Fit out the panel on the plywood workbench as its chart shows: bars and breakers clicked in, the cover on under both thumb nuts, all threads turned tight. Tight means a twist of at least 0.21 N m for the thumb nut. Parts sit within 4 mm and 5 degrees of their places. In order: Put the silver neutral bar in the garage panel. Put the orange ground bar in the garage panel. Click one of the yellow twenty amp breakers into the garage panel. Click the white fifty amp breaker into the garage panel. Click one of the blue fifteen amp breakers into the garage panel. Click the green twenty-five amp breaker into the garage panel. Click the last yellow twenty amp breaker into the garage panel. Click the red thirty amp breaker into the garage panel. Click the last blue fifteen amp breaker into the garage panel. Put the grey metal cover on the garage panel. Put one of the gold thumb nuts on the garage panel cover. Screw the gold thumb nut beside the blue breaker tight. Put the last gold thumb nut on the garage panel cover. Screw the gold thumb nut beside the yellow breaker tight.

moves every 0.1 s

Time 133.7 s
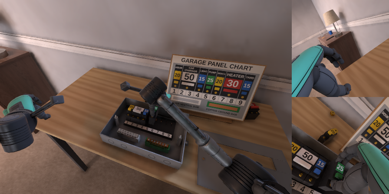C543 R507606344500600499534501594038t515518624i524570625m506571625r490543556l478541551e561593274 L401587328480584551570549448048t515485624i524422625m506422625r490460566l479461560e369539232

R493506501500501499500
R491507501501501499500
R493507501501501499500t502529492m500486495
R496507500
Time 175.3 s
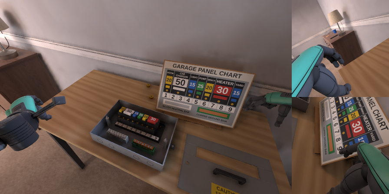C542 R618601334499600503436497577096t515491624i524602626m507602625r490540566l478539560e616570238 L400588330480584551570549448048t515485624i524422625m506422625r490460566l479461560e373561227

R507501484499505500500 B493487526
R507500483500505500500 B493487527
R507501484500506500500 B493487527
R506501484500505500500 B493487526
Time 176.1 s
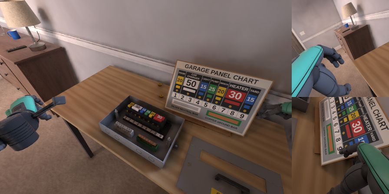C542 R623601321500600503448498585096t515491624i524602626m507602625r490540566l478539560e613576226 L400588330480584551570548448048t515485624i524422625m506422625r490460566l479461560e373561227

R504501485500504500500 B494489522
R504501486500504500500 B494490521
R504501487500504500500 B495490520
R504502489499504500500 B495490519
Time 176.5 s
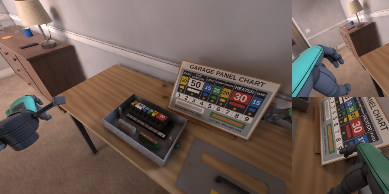C542 R625601316500600503453498588096t515491624i524602626m507602625r490540566l478539560e610579221 L400588330480584551570549448048t515485624i524422625m506422625r490460566l479461560e373561227

R503501489499503500500 B496491518
R502501490500503500500 B496492516
R502501490500503500500 B496493514
R502501492 B496494513
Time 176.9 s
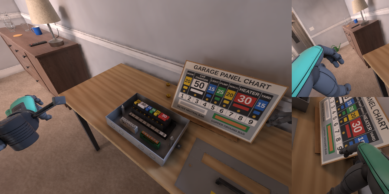C542 R626601312500600502457498590096t515491624i524602626m507602625r490540566l478539560e609580218 L400588330480584551570548448048t515485624i524422625m506422625r490460566l479461560e373561226

R502501493500502500500 B497495512
R501501494500502500500 B497495510
R501501495500502500500 B498496508
R501501496 B498497506
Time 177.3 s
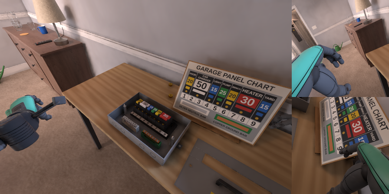C542 R626601310500600503459498591096t515491624i524602626m507602625r490540566l478539560e608581216 L400588330480584551570549448048t515485624i524422625m506422625r490460566l479461560e373561226

R500501497500501500500 B499498505
R499501498
R500501499
hold
hold
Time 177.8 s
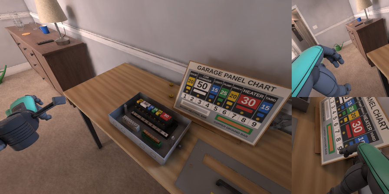C542 R626601309500600502460498591096t515491624i524602626m507602625r490540566l478539560e607581215 L400588330480584551570548448048t515485624i524422625m506422625r490460566l479461560e374561226

hold
R506502500501499500500
R513503500503497500500
R526505503507494500500
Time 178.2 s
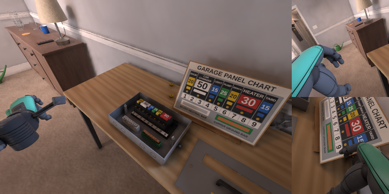C542 R630601309500600505457496590096t515491624i524602626m507602625r490540566l478539560e608581216 L400588330480584551570548448048t515485624i524422625m506422625r490460566l479461560e374561226

R536507507510492500500
R541510517512489500500
R540513528513488500500
R532513539513487500500
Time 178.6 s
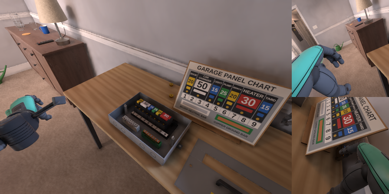C542 R643605316498598519446482582096t515491624i524602626m507602625r490540566l478539560e611579225 L400588330480584551570549448048t515485624i524422625m506422625r490460566l479461560e373561226

R522513545513487500500
R512512549513488499500
R504511551513489498500
R495509549511490498500
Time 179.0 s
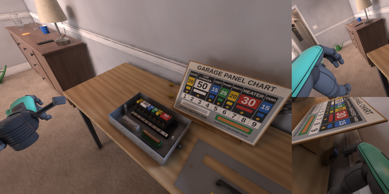C542 R649609338492592537432468565096t515491624i524602626m507602625r490540566l478539560e614573245 L400588330480584551570549448048t515485624i524422625m506422625r490460566l479461560e373561226

R488507545509492498500
R480506538
R477504529502499498500
R479503520
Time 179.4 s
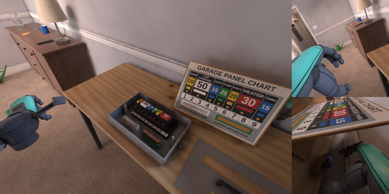C542 R642611351491590542428465560096t515491624i524602626m507602625r490540566l478539560e610571258 L400588330480584551570548448048t515485624i524422625m506422625r490460566l479461560e373561225

R486502512500501499500
R492502507
hold
hold
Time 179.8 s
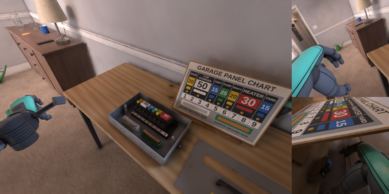C542 R638611354493590542428466560096t515491624i524602626m507602625r490540566l478539560e609573259 L400588330480584551570548448048t515485624i524422625m506422625r490460566l479461560e373561226

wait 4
R501501500
hold
hold
hold
R496504503
R492508506500501499500
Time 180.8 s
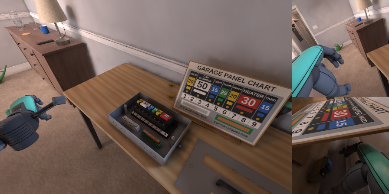C542 R637612355493590542428466560096t515491624i524602626m507602625r490540566l478539560e609573259 L400588330480584551570549448048t515485624i524422625m506422625r490460566l479461560e373561226

R485514511500502498500
R482518514500503497500
R484525513500503497500
R490529509500503497500
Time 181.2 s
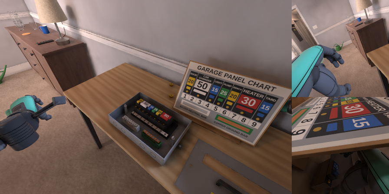C542 R632620360498591542429469563096t515491624i524602626m507602625r490540566l478539560e606577259 L400588330480584551570548448048t515485624i524422625m506422625r490460566l479461560e374561226

R495528506500503497500
R497524504499503498500
R498519503499502498500
R499515502500502498500
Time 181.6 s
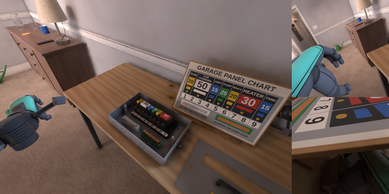C542 R630628361502591541430472566096t515491624i524602626m507602625r490540565l478539560e603580260 L400588330480584551570548448048t515485624i524422625m506422625r490460566l479461560e373561226

R500509501
hold
hold
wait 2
R499501500t500506500i500497500m500494500
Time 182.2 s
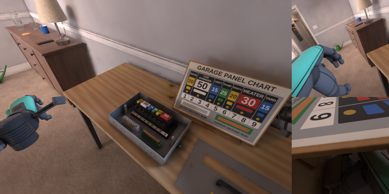C542 R630630361503591541431472566096t515491624i524602626m507602625r490540566l478539560e602581260 L400588330480584551570548448048t515485624i524422625m506422625r490460566l479461560e373561226

Rt500512500i500491500m500488500
R499501500t500512500i500490499m500488500
Rt500511500i500490499m500489500
Rt500503500i500502500m500499500
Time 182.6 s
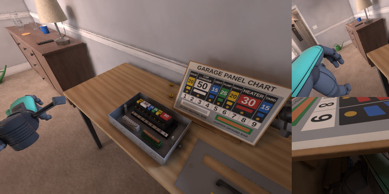C542 R630630361503591541431472566076t515501624i524591625m507592625r490540566l478539560e602581260 L400588330480584551570548448048t515485624i524422625m506422625r490460566l479461560e373561226

Rt500510501i500501501m499496500r500500499l501500499
Rt500518501i499496501m499493500r500500497l501500497
Rt500521500i499491501m500489499
Rr500500497l501500497
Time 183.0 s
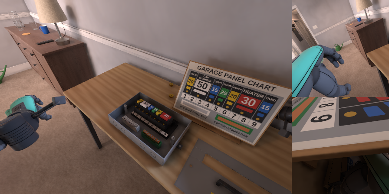C542 R630630361503591541431472566075t515503625i524593626m506593625r490540563l479539557e602581260 L400588330480584551570548448048t515485624i524422625m506422625r490460566l479461560e373561226

Rm500488499r500500497l501500497
hold
R501499499r500500497l500500498
R503495497
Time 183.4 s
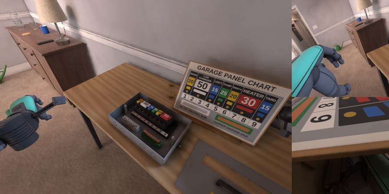C542 R630630361503591541431472566074t515503625i524592626m506592625r491540560l479539554e602581259 L400588330480584551570548448048t515485624i524422625m506422625r490460566l479461560e373561226

R510492491r500501497l500501498
R519491483
R527493474
R532495468m500489499r499501498l500501499
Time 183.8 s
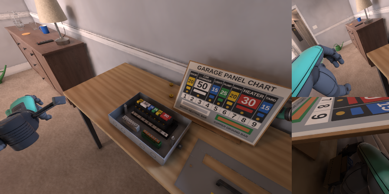C542 R635627356503591541431472566074t515503625i524592626m506592625r491541558l479540552e605580256 L400588330480584551570548448048t515485624i524422625m506422625r490460566l479461560e374561225

R532497464499500500500
R527499463
R519501462499502501500r500502499l500501499
R511503463498504501500
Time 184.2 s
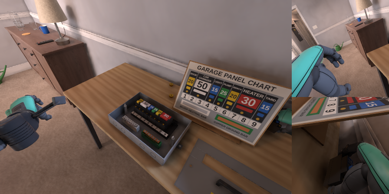C542 R647626340503591541431472567074t515503625i524592626m506592625r490542556l478541551e609579247 L400588330480584551570548448048t515485624i524422625m506422625r490460566l479461560e373561226

R504503464498506502500e502507460
R501503466498506502500
R500504471498505501500
R500503479498503501500
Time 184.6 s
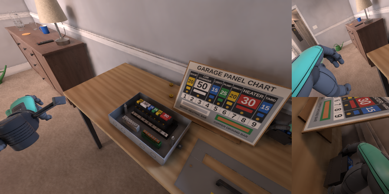C542 R649626327505592538437473573074t515503625i524592626m506592625r490543556l478542551e609582233 L400588330480584551570549448048t515485624i524422625m506422625r490460566l479461560e373561226

R500503488499502501500
R500501495
hold
hold
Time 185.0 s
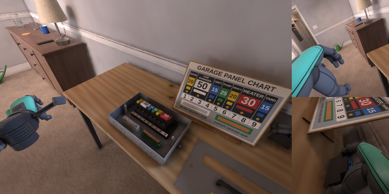C542 R649627323505593537439473574074t515503625i524592626m506592625r490543556l478542551e608583229 L400588330480584551570548448048t515485624i524422625m506422625r490460566l479461560e373561226

hold
R501504500498500501500
R501507501497500501500
R501508501498500501500
R500508501
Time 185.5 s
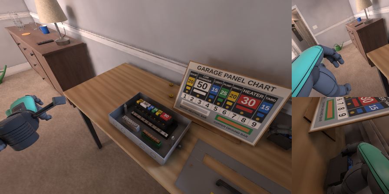C542 R649629323503594535439474575074t515503625i524592626m506592625r490543556l478542551e609583231 L400588330480584551570548448048t515485624i524422625m506422625r490460566l479461560e373561226

R500507500
R500506500
hold
hold
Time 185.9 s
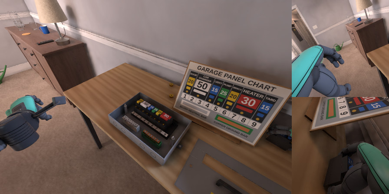C542 R649630324503594535439474575074t515503625i523592626m506592625r490543556l478542551e608583232 L400588330480584551570548448048t515485624i524422625m506422625r490460566l479461560e374561226

hold
Rt500515500i500494501m500492500
Rt500505500i500498500m500497500
Rt500499500i500501500m500501500
Rt500499500i500501500m500501500
Rt500498500i500502500m500502500
Rt500498500i500502500m500502500
Rt500495500i500505500m500505500r500499501l500499501
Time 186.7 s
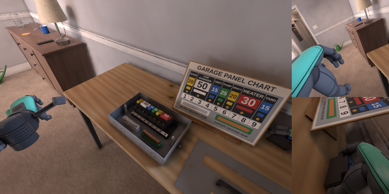C542 R649631324503594535439474575082t515499624i524597625m506596625r490543556l478542551e608583232 L400588330480584551570548448048t515485624i524422625m506422625r490460566l479461560e374561226

Rt500495500i500506500r500497503l501497503
Rr500498506l500499504
Ri500501500r500499504l500499503
Ri500499500l500500505
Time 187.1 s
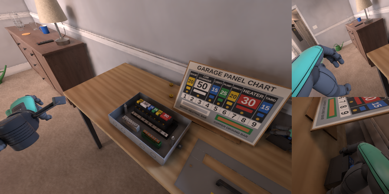C542 R649631324503594535439474575091t514494624i524602625m506599625r490541561l478539555e608583232 L400588330480584551570548448048t515485624i524422625m506422625r490460566l479461560e373561226

R500500500r500501504
R500499500l501500504
R500494500r500500502
R500488500i500498500r500499502
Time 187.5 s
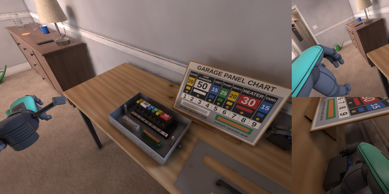C542 R649629324503594535439474575091t514494624i524601625m506599625r490541564l479539559e608583231 L400588330480584551570548448048t515485624i524422625m506422625r490460566l479461560e373561226

R500479500499500500500
R500472501496499500500
R500471502490498501500
R500476503484498502500
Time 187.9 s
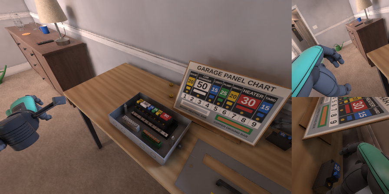C542 R649619324502596527438480576090t514494624i524599625m506599625r490541566l479539560e612579231 L400588330480584551570549448048t515485624i524422625m506422625r490460566l479461560e374561226

R501482504481498502500
R501487504481497501500
R501491503484498501500
R501494501489499501500
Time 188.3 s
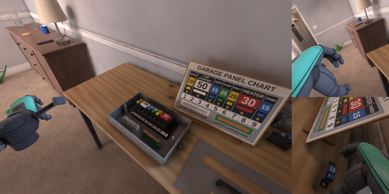C542 R649613324500600503436498577090t514494624i524599625m506599625r490541566l479539560e618568239 L400588330480584551570548448048t515485624i524422625m506422625r490460566l479461560e373561226

hold
hold
R500501500500500500500
hold
hold
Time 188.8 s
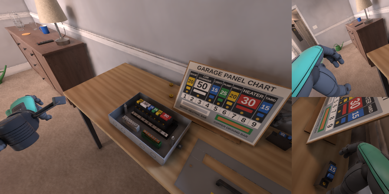C542 R649613324500600500436500577090t514494624i524599625m506599625r490541566l479539560e618566241 L400588330480584551570548448048t515485624i524422625m506422625r490460566l479461560e373561226

R499512501t501506500i500494500m500494500
R498522502500501500500t501512500i500489500m500489500
R498527502t500512500i500489500m500488500
R500522501t500511500i500489500m500488500
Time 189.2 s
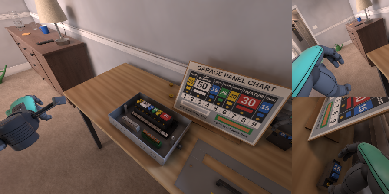C542 R649620325500600500437500577066t515506624i524587625m506587625r490541566l479539560e617568242 L400588330480584551570548448048t515485624i524422625m506422625r490460566l479461560e373561226

R500514500t500512500i500488500m500488500
R500506500t500511500i500488500m500488500
Rt500510500i500488500m500488500
Rt500509500i500495500m500495500
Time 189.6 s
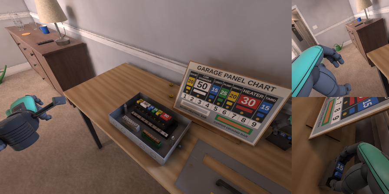C542 R648622325500600500437500577042t515517625i524574626m506574625r490541566l479539560e617569243 L400588330480584551570549448048t515485624i524422625m506422625r490460566l479461560e374561226

R500502501t500498500i500499500m500499500
Rt501509498i500495498m500496498r500500499l500500499
R500502501t501519496i499489498m500490497r500500497l500500497
Rt502528493i498486497m499487496
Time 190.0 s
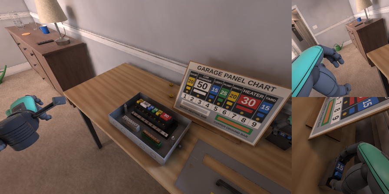C542 R648622325500600500437500577039t515518624i524572625m507573625r490541564l479539558e617569243 L400588330480584551570548448048t515485624i524422625m506422625r490460566l479461560e374561226

Rm499487496r500500497l501500497
Rt503529492i499484496m499485495r500500497
Rl501501498
Rr500500497l500501498
hold
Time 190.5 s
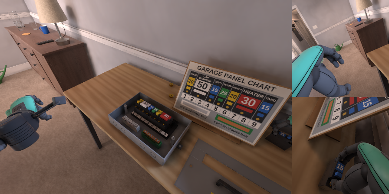C542 R648622325500600500437500577038t515519624i524572625m506572625r490540559l479540554e617569243 L400588330480584551570548448048t515485624i524422625m506422625r490460566l479461560e374561226

R500499500r500501497l500500498
R500494500e504494496
R499484499l500501498
R498473495r499501499
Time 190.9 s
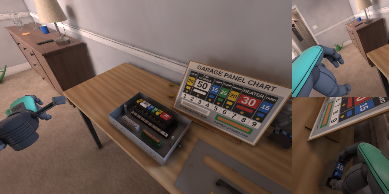C542 R648618324500600500437500577038t515519624i524572625m506572625r491541557l479541552e617567242 L400588330480584551570548448048t515485624i524422625m506422625r490460566l479461560e373561225

R497466491
R496466486
R495472485i498484496m500486496r500501499l500501499
R496481488
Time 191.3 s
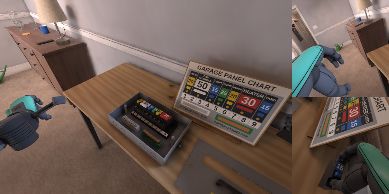C542 R647605319500600500437500577038t515519624i524572625m506572625r490542556l478542551e619565235 L400588330480584551570549448048t515485624i524422625m506422625r490460566l479461560e373561226

R497490494
R499497498
hold
hold
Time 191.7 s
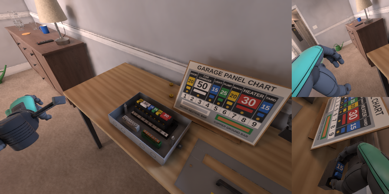C542 R646604318500600500437500577038t515519624i524572625m507572625r490543556l478542551e619566233 L400588330480584551570548448048t515485624i524422625m506422625r490460566l479461560e373561226

hold
hold
B502505495
B505513485
B509524473
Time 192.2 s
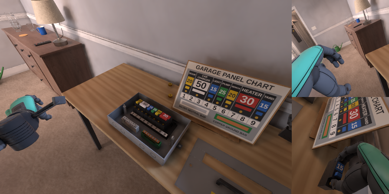C542 R646604318499600500437499577038t515519624i524572625m507572625r490543556l478542551e619566235 L400587330479584551570549448048t515485624i524422625m506422625r490460566l479461560e373561224

R496498501500500499500 B512534463
B516543454
B519550444
B522556436
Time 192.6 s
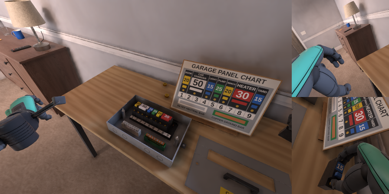C542 R646604318500600500437500577038t515519624i524572625m507572625r490543556l478542551e622566236 L400587330480584551570549448048t515485624i524422625m506422625r490460566l479461560e376561222

B525562430
B527566427
B528568424
B528568423
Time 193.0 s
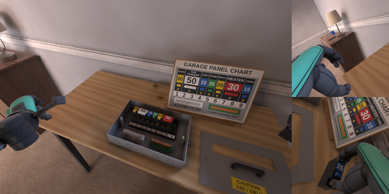C542 R646603318500600500437500577038t515519624i524572625m507572625r490543556l478542551e623566236 L401588330480584551570548448048t515485624i524422625m506422625r490460566l479461560e377561222

B528567424
B527565426
B525562430
B523557436
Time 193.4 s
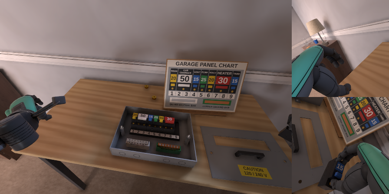C542 R646604318500600500437500577038t515519624i524572625m507572625r490543556l478542551e622566235 L400588330480584551570548448048t515485624i524422625m506422625r490460566l479461560e377561222

B520550445
B516542453
B512533463
B508524473
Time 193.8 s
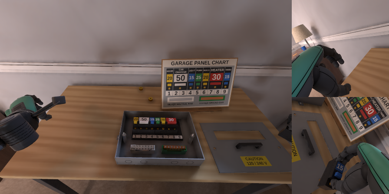C542 R647603318501600500437500577038t515519624i524572625m507572625r490543556l478542551e620566233 L401588330480584551570548448048t515485624i524422625m506422625r490460566l479461560e374561225

B505514485
R502502499
hold
hold
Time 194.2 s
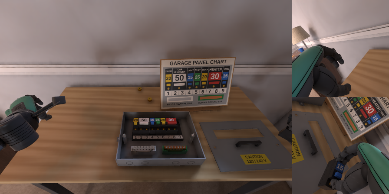C542 R646604318500600500437500577038t515519624i524572625m507572625r490543556l478542551e619566233 L400588330480584551570548448048t515485624i524422625m506422625r490460566l479461560e373561226

R495501501502501499500
R486499503504502498500
R474498504507504496500
R464497505510506494500
